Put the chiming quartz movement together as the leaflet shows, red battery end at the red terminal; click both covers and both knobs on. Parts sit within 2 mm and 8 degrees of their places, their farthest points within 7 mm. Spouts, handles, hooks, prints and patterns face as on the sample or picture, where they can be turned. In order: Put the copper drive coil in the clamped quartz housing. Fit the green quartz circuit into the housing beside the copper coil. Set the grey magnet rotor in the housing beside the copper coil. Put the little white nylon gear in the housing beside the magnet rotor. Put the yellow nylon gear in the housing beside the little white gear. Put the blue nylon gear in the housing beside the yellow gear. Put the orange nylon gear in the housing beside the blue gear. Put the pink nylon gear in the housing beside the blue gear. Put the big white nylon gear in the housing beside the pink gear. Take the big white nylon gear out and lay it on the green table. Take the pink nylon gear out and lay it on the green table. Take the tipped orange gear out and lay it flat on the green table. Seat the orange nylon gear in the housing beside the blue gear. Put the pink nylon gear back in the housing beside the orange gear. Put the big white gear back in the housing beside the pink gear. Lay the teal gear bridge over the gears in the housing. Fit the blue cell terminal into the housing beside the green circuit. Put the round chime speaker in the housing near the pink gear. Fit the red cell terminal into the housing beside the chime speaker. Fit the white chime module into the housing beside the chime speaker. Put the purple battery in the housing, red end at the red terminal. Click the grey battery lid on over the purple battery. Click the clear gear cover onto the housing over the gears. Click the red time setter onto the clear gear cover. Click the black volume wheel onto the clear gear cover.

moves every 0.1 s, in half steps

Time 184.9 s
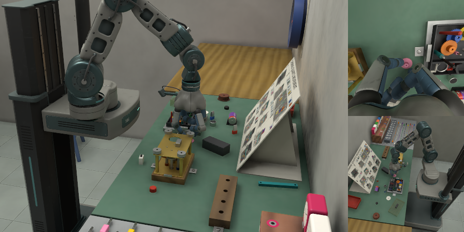C524 R515653548500600500587500549021t500480658i477500598m500520658r479500624e462539539

R501520502
R500512500
R500504500
hold
R500500500
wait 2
Rt500504500m500496500
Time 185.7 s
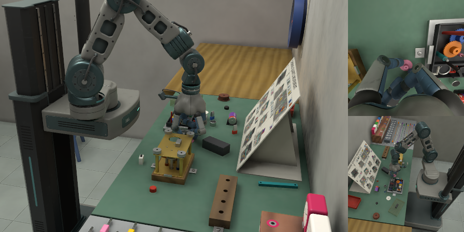C524 R515655548500600500587500549021t500480658i477500598m500520658r479500624e464540540

hold
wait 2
Rt500502499m500498499
Rt500503499m500497498
Rm500496498
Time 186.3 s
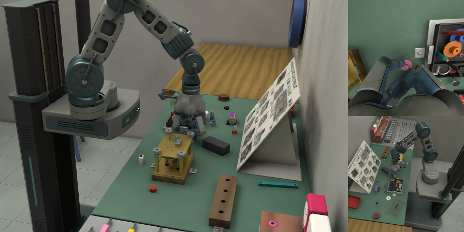C524 R515655548500600501587500549015t500484658i477500598m500517658r479500624e464540540

Rt500504499m500495497
Rt500504498m500494497
Rt500505498m500492497
Rt500505497m500491496
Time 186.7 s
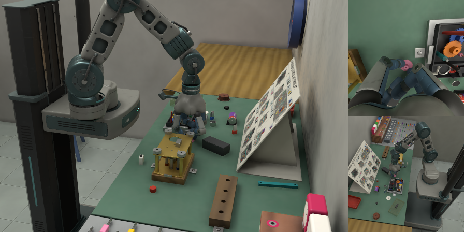C524 R515655548500600500587500549014t500484658i477500598m500517658r479500624e464540540

hold
hold
R501488502498504501500
R500472504498510501500
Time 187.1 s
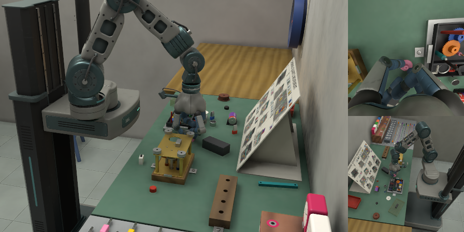C524 R515654549500600500588500547014t500484657i477500598m500517658r479500624e464540540

R496452518500518500500
R492440534500526500500
R492436551498536501500
R494438563498542501500
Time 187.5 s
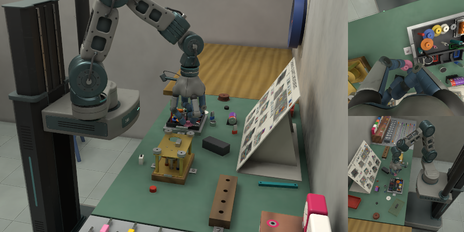C524 R514641557500600499596500527014t500484657i477500598m500517658r479500624e457536540

R494448567499544503500
R494460567501540502500
R496482562501534502500
R497504557501528502500
